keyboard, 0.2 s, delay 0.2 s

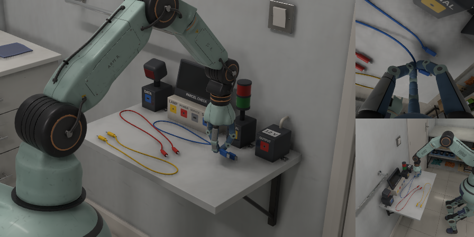R 131 843 1572, 0 100 0, 66 0 -75, 0, tips 0 -4 147, 9 7 146, -9 1 145. Base. Camera 1666, 0 43 90, 100 -1 0

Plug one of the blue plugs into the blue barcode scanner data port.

> a8 r8 w8 q3 x1
